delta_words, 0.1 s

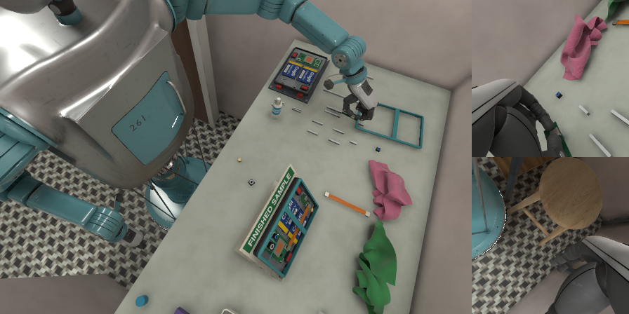R -405 831 100, -62 78 8, 72 61 -34, 96, tips 15 -12 123, 21 106 124, 4 106 125. L 388 635 459, 4 100 -3, -80 5 60, 2, tips 18 -34 106, 18 -57 108, 6 -45 63. Base. Camera 1544, -2 90 44, 100 2 0

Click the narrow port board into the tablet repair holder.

R right 0 L right 6 away 55 ccw 2 close 2t500495498i501504498m500500500
